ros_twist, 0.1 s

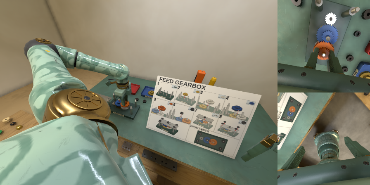R 411 -26 249, 0 0 -100, 0 -100 0, 110. L 270 525 77, 0 1 -100, 77 64 0, 28. Base. Head 62 39. Camera 131 76 524, 37 69 -63, 88 -47 0

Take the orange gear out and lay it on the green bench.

right_twist: {linear: {x: 0.000, y: 0.000, z: 0.000}, angular: {x: 0.00, y: 0.00, z: 0.00}}
right_gripper: {position: 0.110}
left_twist: {linear: {x: 0.002, y: -0.005, z: -0.006}, angular: {x: 0.00, y: 0.00, z: 0.00}}
left_gripper: {position: 0.016}
cmd_vel: {linear: {x: 0.000, y: 0.000}, angular: {z: 0.00}}
head: {pan: 0.00, tilt: 0.00}
